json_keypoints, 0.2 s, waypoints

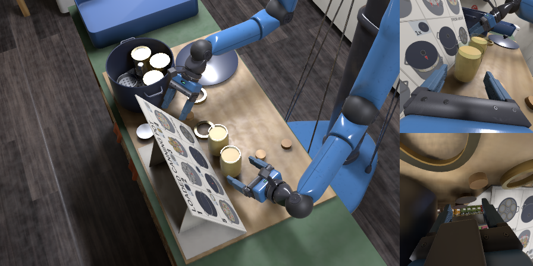R 627 -134 57, 67 24 -71, -34 94 0, 71. L 557 189 67, 24 -92 -32, -97 -25 0, 86. Base. Camera 941 781 1288, -23 -53 -82, -87 48 -6
{"right": {"points": [547.3, -163.5, 141.6, 642.7, -177.3, 56.8, 611.6, -91.7, 56.8]}, "left": {"points": [528.8, 298.5, 105.6, 506.4, 175.3, 66.9, 608.5, 202.1, 66.4]}, "base": [0.0, 0.0, 0.000]}

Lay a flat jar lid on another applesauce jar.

{"right": {"points": [547.2, -163.5, 141.9, 642.6, -177.3, 57.1, 611.4, -91.8, 57.0]}, "left": {"points": [528.5, 298.5, 106.0, 506.1, 175.3, 67.2, 608.2, 202.1, 66.8]}, "base": [0.0, -0.2, 0.000]}
